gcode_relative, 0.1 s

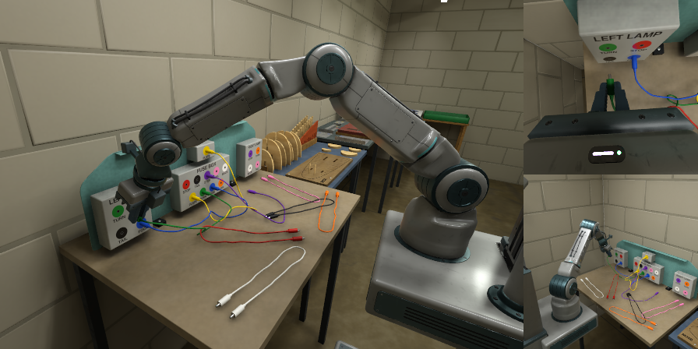R 699 333 138, 48 -3 -88, -5 -100 0, 12. Base. Camera 173 723 492, 42 -83 -37, -88 -46 4

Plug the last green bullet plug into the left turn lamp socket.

G91 G1 X1.8 Y-0.4 Z0.1 A0.0 B-0.5 C-0.5 S0.0
